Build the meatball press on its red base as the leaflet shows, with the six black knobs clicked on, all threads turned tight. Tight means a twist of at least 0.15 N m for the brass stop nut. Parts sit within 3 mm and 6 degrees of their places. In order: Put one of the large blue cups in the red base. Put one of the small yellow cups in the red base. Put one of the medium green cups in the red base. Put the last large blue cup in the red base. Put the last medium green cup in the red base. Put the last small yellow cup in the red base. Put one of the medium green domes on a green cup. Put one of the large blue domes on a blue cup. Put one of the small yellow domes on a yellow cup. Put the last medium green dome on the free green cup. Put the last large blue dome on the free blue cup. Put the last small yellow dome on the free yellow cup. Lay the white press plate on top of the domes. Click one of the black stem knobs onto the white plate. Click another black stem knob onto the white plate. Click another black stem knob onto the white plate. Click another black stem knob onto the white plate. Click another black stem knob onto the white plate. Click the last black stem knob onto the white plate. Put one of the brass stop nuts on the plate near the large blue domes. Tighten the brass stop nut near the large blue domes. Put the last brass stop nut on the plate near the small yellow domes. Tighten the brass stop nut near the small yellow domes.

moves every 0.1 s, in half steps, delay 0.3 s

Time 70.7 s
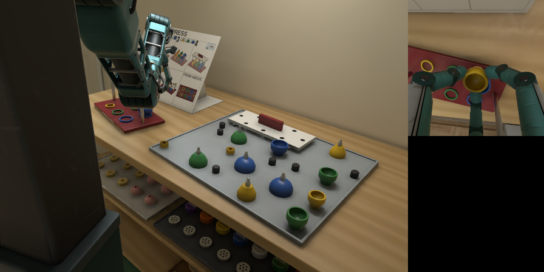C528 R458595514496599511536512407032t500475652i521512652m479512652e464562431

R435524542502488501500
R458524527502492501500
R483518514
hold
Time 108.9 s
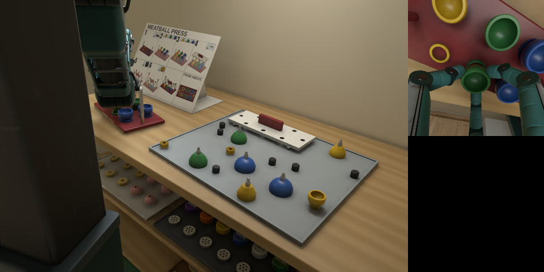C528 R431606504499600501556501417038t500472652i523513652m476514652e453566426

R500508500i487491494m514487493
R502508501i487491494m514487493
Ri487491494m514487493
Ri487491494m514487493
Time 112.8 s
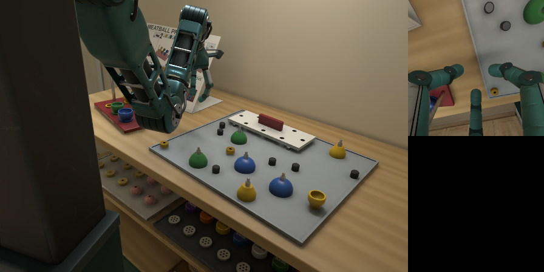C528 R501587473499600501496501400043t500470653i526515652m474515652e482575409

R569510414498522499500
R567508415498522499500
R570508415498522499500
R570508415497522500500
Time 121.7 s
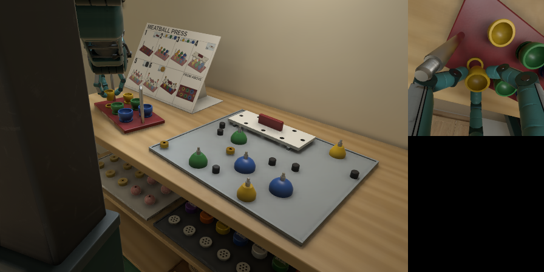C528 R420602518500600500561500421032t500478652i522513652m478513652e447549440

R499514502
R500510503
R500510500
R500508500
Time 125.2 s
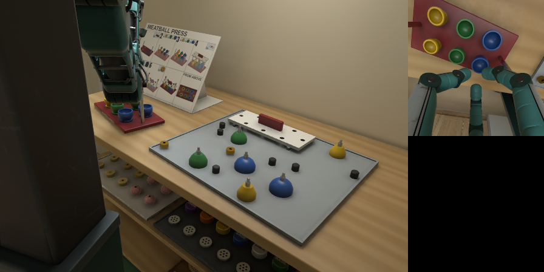C528 R448577494499600504546504411015t500485651i514508651m486508651e461565427

R579518426500520500500t500495502i505503503m495503503
R575528425498520499500
R571534424497518500500
R568538424497518500500
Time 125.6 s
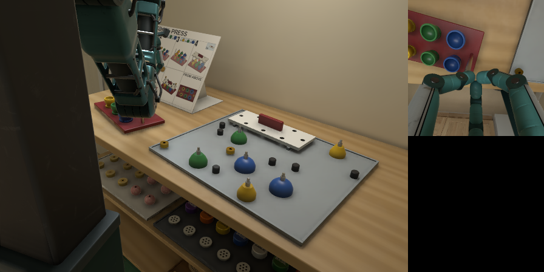C528 R465576480499600506534506406001t500491649i507504648m493504648e469572418

R566540423497518500500
R566540423497518500500
R563538420497518500500
R560534417497518500500t500497500i503502500m497502500
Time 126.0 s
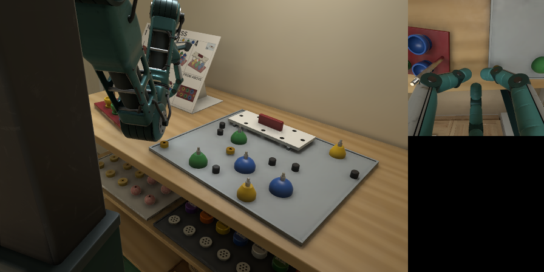C528 R480584464500600505520505402017t500483652i515509652m485509652e474580403

R557530415496516499500
R556524413494516500500i502501500m498501500
R549520413494516500500
R538522425496512499500
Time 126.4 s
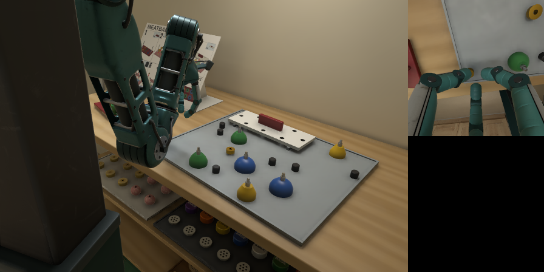C528 R494591447499600504507504400021t500481652i516509652m484509652e474584388

R525524450496508499500
R512520474
R505512491
R501504498498500499500
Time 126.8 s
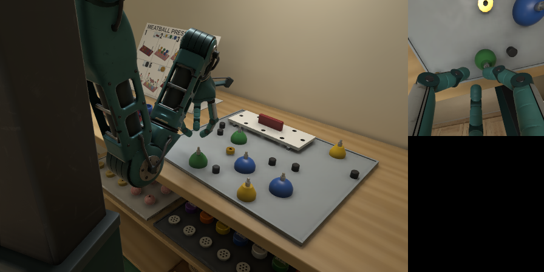C528 R503596430499600502497502400023t500480652i518510652m483510652e471586378

hold
hold
R499518502
R497536503
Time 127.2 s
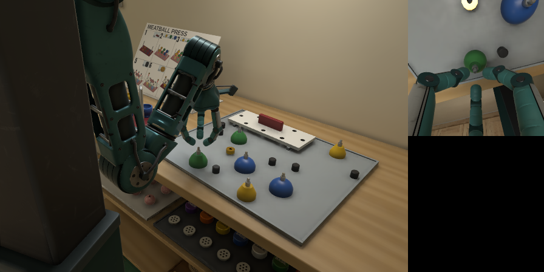C528 R504598428500600500496500400023t500480652i518510652m483510652e470586377

R496542502
R499534502
R500520500
hold
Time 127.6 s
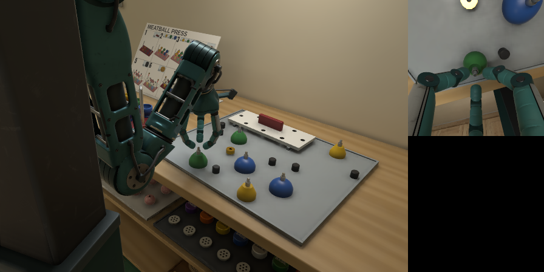C528 R504603428500600500496500400023t500480652i518510652m483510652e467587374

hold
Rt500502500i498499500m502499500
Rt500505500i496498500m504498500
Ri496497500m504498500
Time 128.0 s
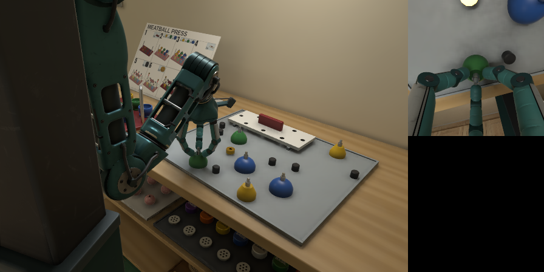C528 R503606428500600500496500400023t500480652i518510652m483510652e465587372

Rt500505500i496497500m504497500
Rt500505500i495497500m504497500
Rt500504500i495497500m505497500
Rt500501500i498499500m502499500
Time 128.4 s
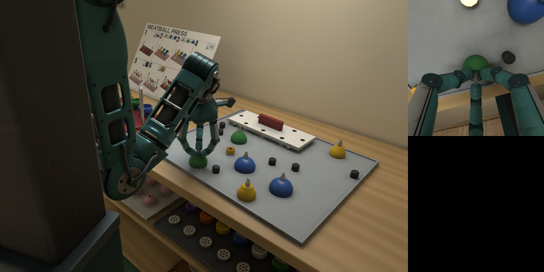C528 R503606428500600500496500400014t500485652i513508653m486508653e465587372

Rt500505497i493496495m507496495
Rt500506497i492495495m508495495
hold
hold
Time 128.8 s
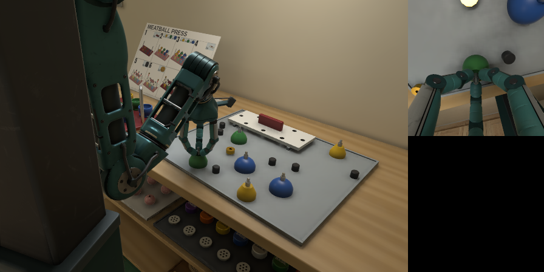C528 R503606428500600500496500400010t500487653i511507653m488507653e465587372

Rt500506497i492495496m508495496
Rt500507496i491495495m509495495
R500496500t500508496i490494494m510494494
R500478500t500509495m511493493
R500458503t500510495i488493493m512493493
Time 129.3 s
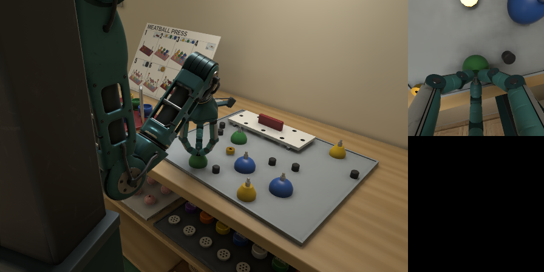C528 R503606428500600500496500400007t500488652i510506652m489506652e465587372

R495450515500498500500i487493492m513492492
R488454532500494500500t500511494i486492491m514492491
R476462559500490500500t500512494i485491491m515491491
R465470581502484501500t500513493i485491490m516491490
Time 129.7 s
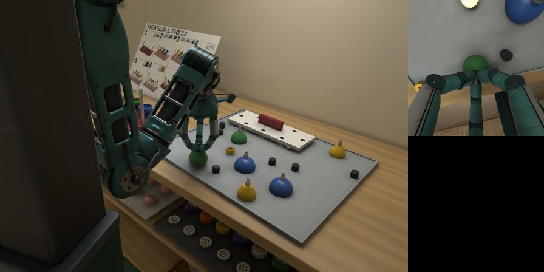C528 R503601429500600500496500400007t500488652i510506652m490506652e469586376

R457476593502482501500i484490490m517490490
R456478597500482500500
R455478598500480500500
R455478596502480501500
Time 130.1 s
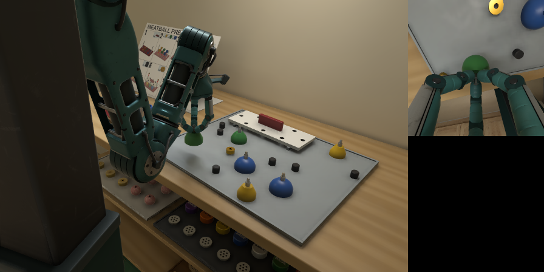C528 R498593442500600501505501400006t500489652i510506652m490506652e475584389

R453480594502480501500
R453482594502480501500
R453484594502480501500
R453484594502480501500
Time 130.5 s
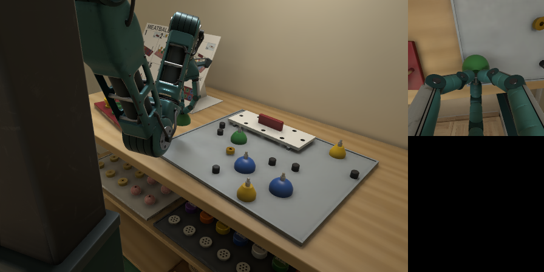C528 R488589462500600500519500402006t500489652i510506652m490506652e476579405

R449486593502478501500
R446486591502478501500
R440490588500480500500
R436492584501480498500t500514492i484490489m517490488
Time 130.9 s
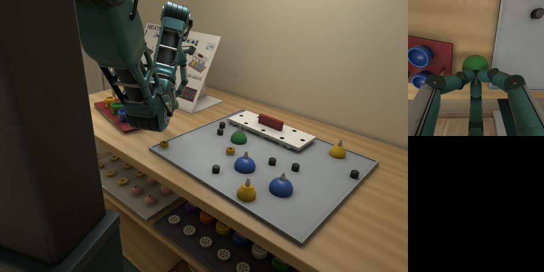C528 R478585482499600499534500406006t500489652i510506652m490506652e473570420

R426498577503478500500
R422502570503478500500
R420510563503480500500
R426516555503482500500
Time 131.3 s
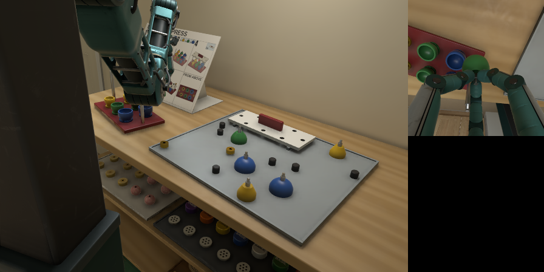C528 R465583501500600499548499412006t500489652i510506652m490506652e468561432

R447524537504488501500
R472526521503494503500
R491520508502498501500
hold
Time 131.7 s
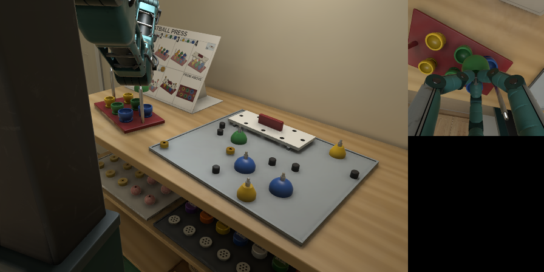C528 R448586513501600499560499420006t500489652i510506652m490506652e460553439

hold
hold
R500512500499500502500
R500522500496500502500
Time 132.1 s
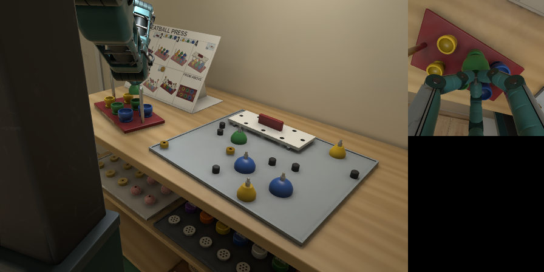C528 R446589515500600500561500421006t500489652i510506652m490506652e460553439

R500528500494500500500i484490489m516489489
R499526502496500499500
R499520502
R500512500
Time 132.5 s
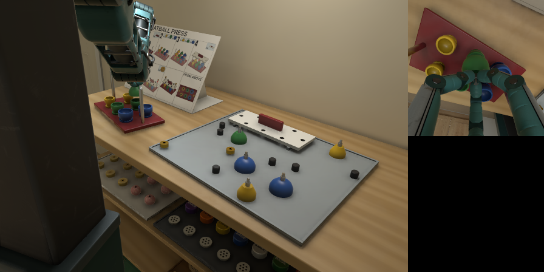C528 R446592515499600498561499421006t500489652i510506652m490506652e460553439

R500510500
R500510500
R501510498
R501508498i484489489m516489489
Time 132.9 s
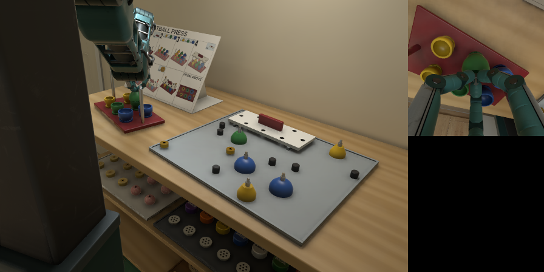C528 R446596515500600496561497421006t500489652i510506652m490506652e460553439

R500506500i484489489m516489489
Ri484490490m516489489
hold
Ri484489490m516489489
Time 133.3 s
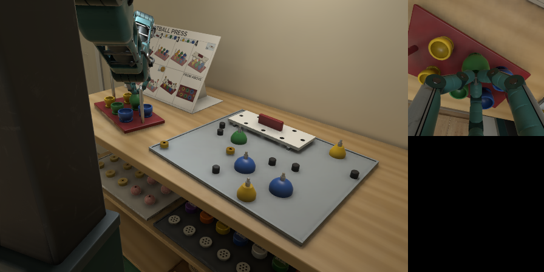C528 R446597515500600497561497421006t500489651i510506651m490506652e460553439

Rt500510495i488492493m512492492
Rt500504499i496497498m504497498
Rt500499500i501500500m499500500
Rt500499500i501501500
Rt500498500i502501500m499501500
Rt500498500i502501500m498501500
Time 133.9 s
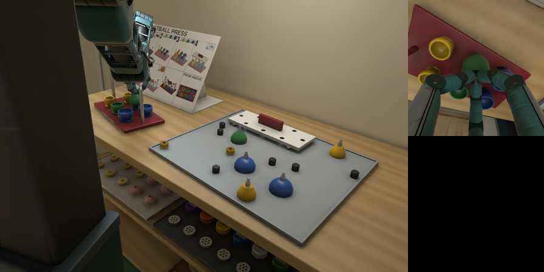C528 R446597515500600497561498421007t500488652i510506652m489506652e460553439

Rt500496499i504502500m496502500
Rt500497499i504502500
Ri505503501m496502501
Ri502501500m496502501
R500498500i500500501
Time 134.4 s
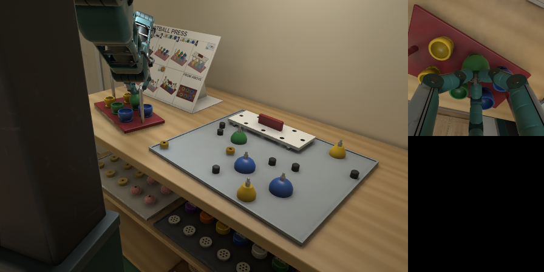C528 R446598515500600497561497421013t500484652i513507651m487507651e460553439

R500478500i499499500
R504454498
R518444492500504500500t500499501i501500500m500500501
R535450480499510502500t500497501i502501501m499501501
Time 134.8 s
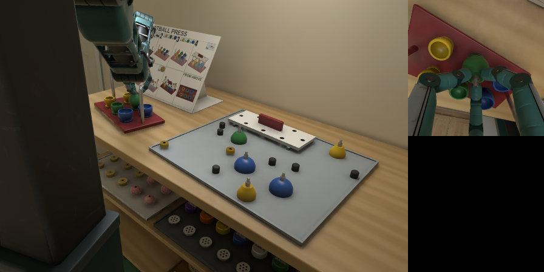C528 R446597515500600496561497421019t500483651i515509652m484509651e460553439

R559466461499518502500
R581480446500522500500i502501500
R591492433500526500500
R592498429498528499500
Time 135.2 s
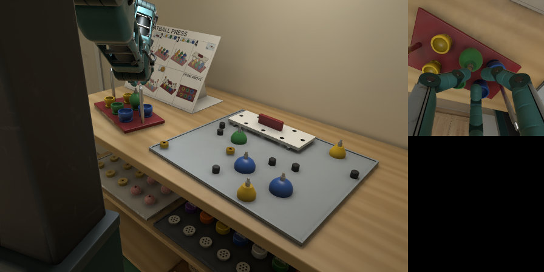C528 R451587512499600497557498418021t500481652i516509652m483510652e463555438

R589502424498528499500
R583504421498526499500
R580506419498526499500
R580508416498528499500
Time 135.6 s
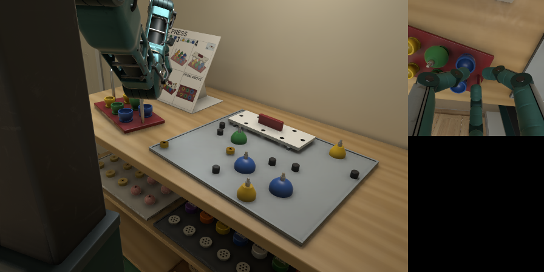C528 R469585498499600498541498409023t500480652i517510652m483510653e472565428

R577510413498528499500
R576512412500526500500
R576512412498526499500
R576510415498528499500
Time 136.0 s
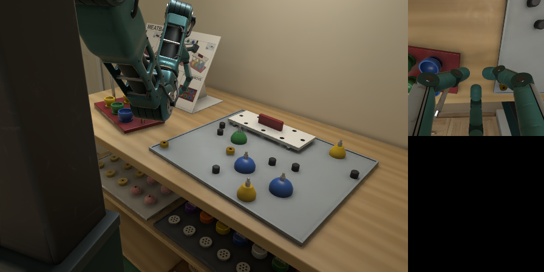C528 R486586481498600498522499402023t500480652i517510652m483510653e478573416

R576510415498528499500
R576512412498526499500
R574512413500526497500
R574512413500526497500
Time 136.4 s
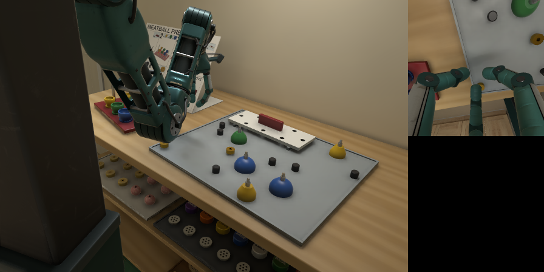C528 R502588463498600499502499400023t500480652i517510652m483510653e482578403

R574514413498526499500
R574514413498526499500
R573516415500526497500
R568520421500524497500
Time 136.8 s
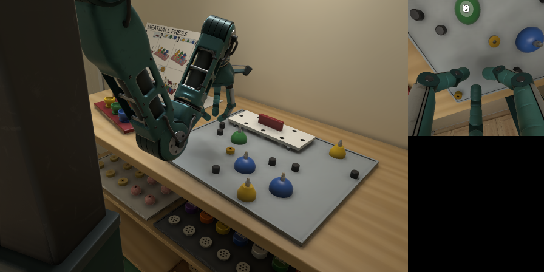C528 R518591444499600500483500401023t500480652i517510652m483510653e485581392

R549526442498518499500
R530528465498512499500
R512518486
R503506497
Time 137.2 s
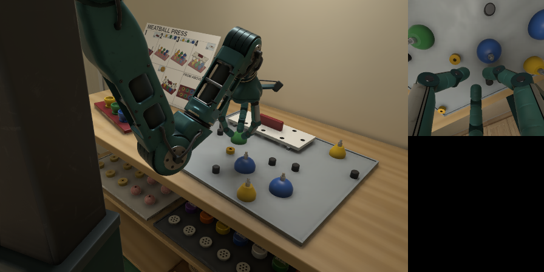C528 R533595427500600501465500406023t500480652i517510652m483510653e486583384

R500502500
hold
R500504500
R499518502
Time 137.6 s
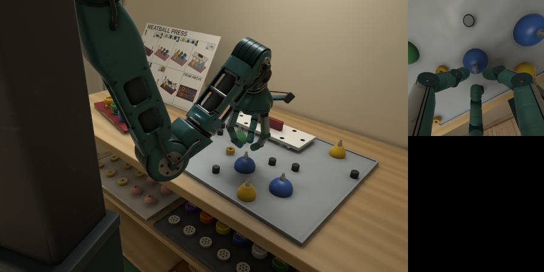C528 R535598424500600500462500407023t500480652i517510652m483510653e485583383

R499534502
R499540502
R499534502
R500520500
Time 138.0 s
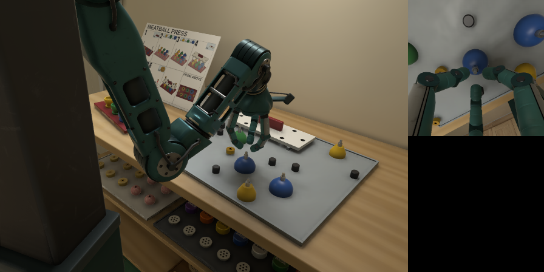C528 R535600424500600500462500407023t500480652i517510652m483510653e483584382

hold
R500502500
Rt500502500i499499500m503498500
Rt500504500i497498500m505497500
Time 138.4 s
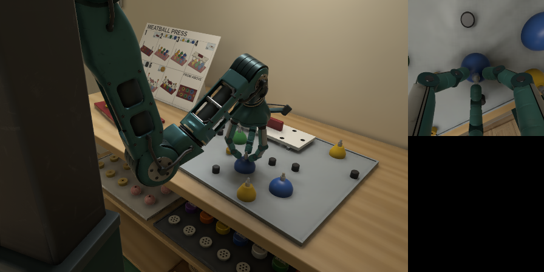C528 R535606424500600500462500407023t500480652i517510652m483510653e480585380

Rt500504501
Rt500504500i497498500m505497499
Rt500505500i496498501m505497500
Rt500506500m501500500
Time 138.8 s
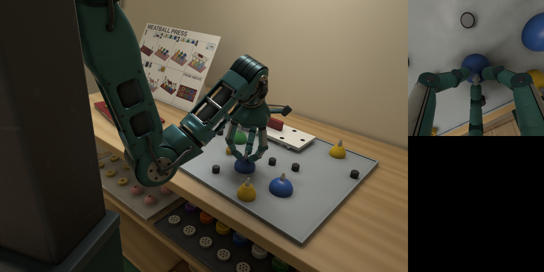C528 R535606424500600500462500407018t500483652i516509652m486508653e480585380

Rt500505500i496498500
Rt500500499i495497499
Rt500506497i492495496m509495496
Rt500509495i489494493m512493494
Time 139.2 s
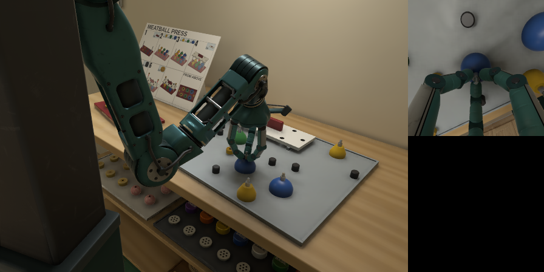C528 R535606424500600500462500407010t500487653i512507653m489507653e480585380

Rt500507497i492495495m509495496
Rt500508497i491495495
Rt500508496i491495495m509495495
Rt500509495i490494494m511494494
